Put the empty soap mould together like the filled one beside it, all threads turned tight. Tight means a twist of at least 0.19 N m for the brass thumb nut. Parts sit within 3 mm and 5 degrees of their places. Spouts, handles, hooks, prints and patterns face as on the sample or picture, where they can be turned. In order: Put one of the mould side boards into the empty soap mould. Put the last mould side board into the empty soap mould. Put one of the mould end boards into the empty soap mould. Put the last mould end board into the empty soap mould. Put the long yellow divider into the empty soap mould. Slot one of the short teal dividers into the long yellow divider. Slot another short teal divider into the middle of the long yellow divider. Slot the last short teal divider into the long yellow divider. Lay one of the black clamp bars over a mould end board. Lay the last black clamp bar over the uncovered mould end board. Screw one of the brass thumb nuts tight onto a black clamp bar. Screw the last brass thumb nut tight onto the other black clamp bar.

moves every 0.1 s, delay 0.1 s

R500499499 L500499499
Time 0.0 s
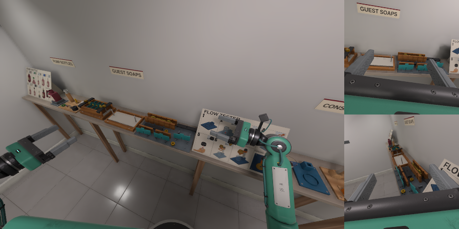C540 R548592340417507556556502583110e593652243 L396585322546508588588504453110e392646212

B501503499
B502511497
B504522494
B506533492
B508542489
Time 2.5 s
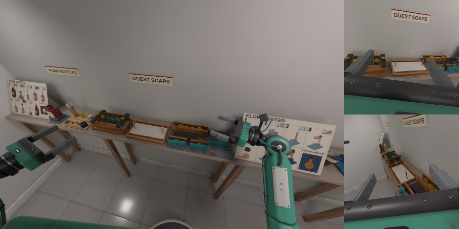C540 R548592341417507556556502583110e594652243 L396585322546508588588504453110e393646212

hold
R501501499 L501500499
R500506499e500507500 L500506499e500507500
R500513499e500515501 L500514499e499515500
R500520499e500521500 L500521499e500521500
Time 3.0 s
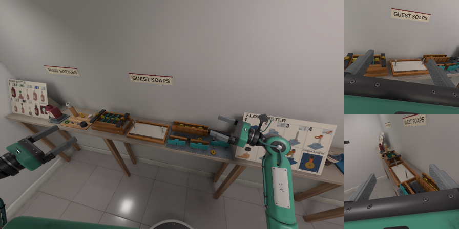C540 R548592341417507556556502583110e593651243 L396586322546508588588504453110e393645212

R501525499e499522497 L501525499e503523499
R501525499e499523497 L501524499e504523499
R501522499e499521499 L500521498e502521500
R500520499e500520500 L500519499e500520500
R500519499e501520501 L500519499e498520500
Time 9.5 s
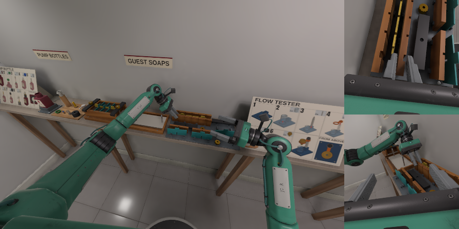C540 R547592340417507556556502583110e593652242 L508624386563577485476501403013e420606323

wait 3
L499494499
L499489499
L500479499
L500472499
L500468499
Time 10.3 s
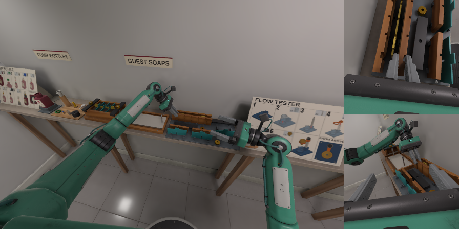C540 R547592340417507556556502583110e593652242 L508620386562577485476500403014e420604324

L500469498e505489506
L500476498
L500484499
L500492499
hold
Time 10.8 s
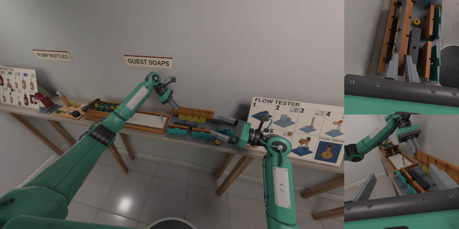C540 R547592340417507556556502583110e593652242 L508607386562577485476500403014e421599327

hold
L494498500
L486497502
L474496506
L463497509
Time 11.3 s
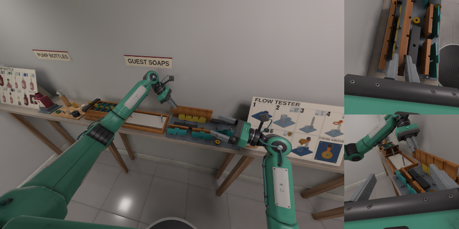C540 R547592340417507556556502583110e593652242 L505606387562577485476500403014e419598327

L455498511
L450499512
L449501512
L449502512e482496496
L449502512
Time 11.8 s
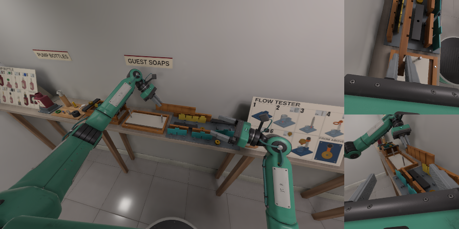C540 R548592340417507556556502583110e593652242 L480606394562577485476500403014e407596325

L450503512
L449505513
L449507512500500499500
L451509512
L455510511
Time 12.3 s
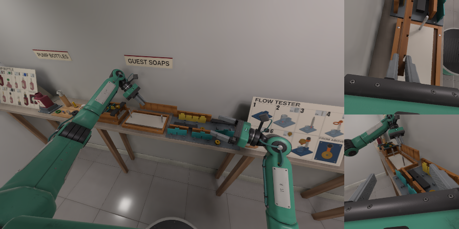C540 R548592340417507556556502583110e593652242 L453610402563576485476500403014e398592322

L465511508
L476512505
L489512502
L497511500
hold
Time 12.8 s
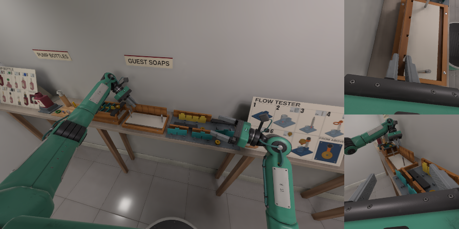C540 R548592340417507556556502583110e593652242 L439617405563576485476500403014e395589322

L501501498
hold
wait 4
L501498498
hold
hold
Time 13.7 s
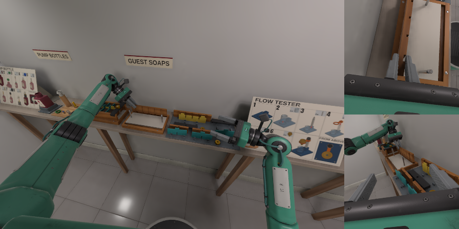C540 R548592340417507556556502583110e593652242 L439618405562577485476500403014e395590322

hold
L501500499
L501502499500500499500
L500503499499500498500
L500502499
L500501500
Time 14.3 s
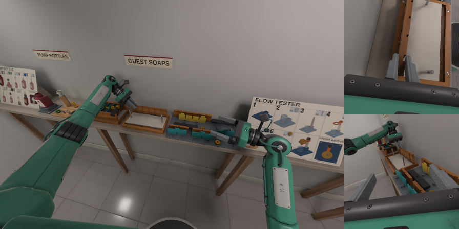C540 R548592340417507556556502583110e593652242 L439619405564576484476500403014e395590322

L501501499
L500501498
hold
L499500499
L500500499
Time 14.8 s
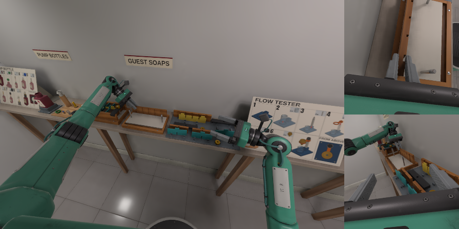C540 R548592340417507556556502583110e593652242 L439621405564576484476500403014e396591322

hold
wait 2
L501497498
L501495498
L500493499
L500493499
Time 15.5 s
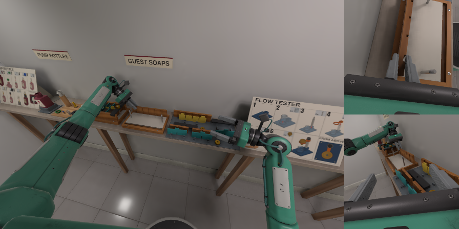C540 R548592340417507556556502583110e593652242 L439620405564576484476500403014e396591322

hold
hold
hold
L500500498500499500500
L500501498501499501500
L500501498501500501500
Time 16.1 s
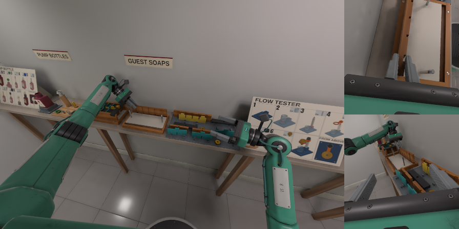C540 R548592340417507556556502583110e593652242 L439619405563576485477500403014e395590322

L501501498
L500500499
L500500500
L500501500
L501502499
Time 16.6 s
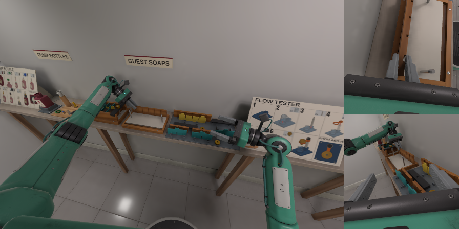C540 R548592340417507556556502583110e593652242 L439620406562577485477500403014e395591322

hold
hold
hold
L500499498
L500500498
L500501498
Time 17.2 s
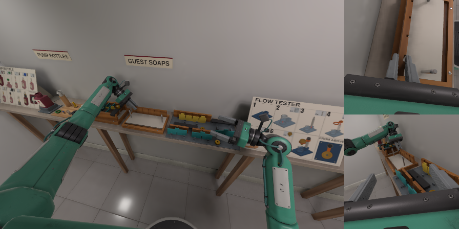C540 R548592340417507556556502583110e593652242 L439621405562577485477500403014e395591321

hold
hold
L500499498
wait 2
L501499498500500501510
L501499498500500501506
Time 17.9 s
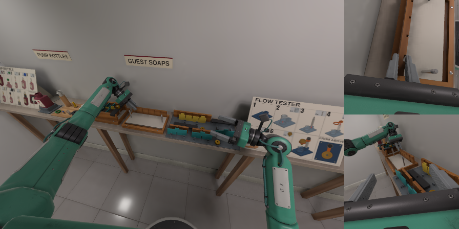C540 R548592340417507556556502583110e593652242 L439622405562577485477501403014e395592321

hold
L500499499
hold
hold
L501493499
L501487498
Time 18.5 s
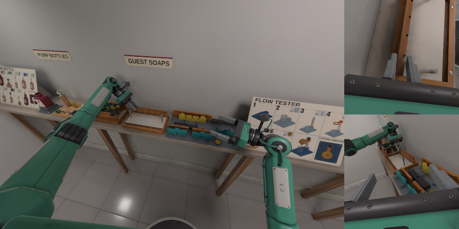C540 R548592340417507556556502583110e593652242 L439622405562577485477500403020e395592321

L501481497
L503479495500500500504e502497502
L512484491501500499500
L524492487501500497500
L535496484502500496500
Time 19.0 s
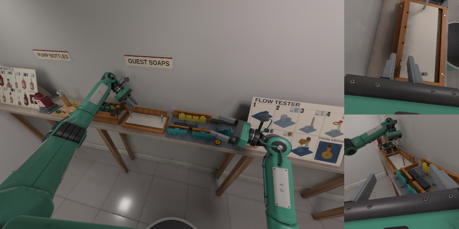C540 R548592340417507556556502583110e593652242 L441614404562577486477501403024e394591321

L544496483502501496504
L549496485502501496500
L552497487502500495500
L552499489502500495500
L551498491502501496503e523512504
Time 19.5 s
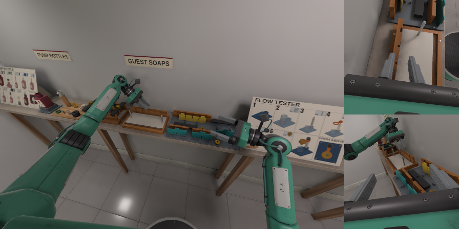C540 R548592340417507556556502583110e593652242 L464613396568573488476506403028e397600319

L552499493502501496500e527511505
L552500495502500496500e528510506
L552501498502500496500
L551502500502500496500
L547503502502500496500
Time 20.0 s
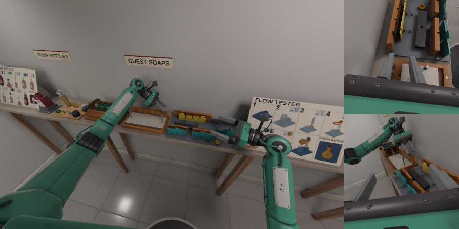C540 R548592340417507556556502583110e593652243 L492613393573568490476511404031e410605321

L540504504502500496500
L527503505502500497500
L515503504502500498500
L506501502
hold
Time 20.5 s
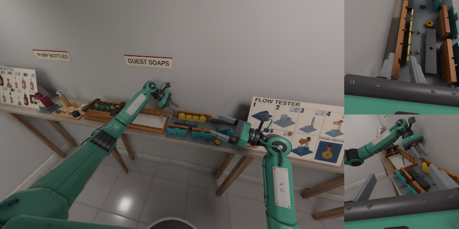C540 R547592340417507556556502583110e593652242 L510615395577564492477516404031e421606323

L499499499
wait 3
L499499499
L498499500
hold
L499499499
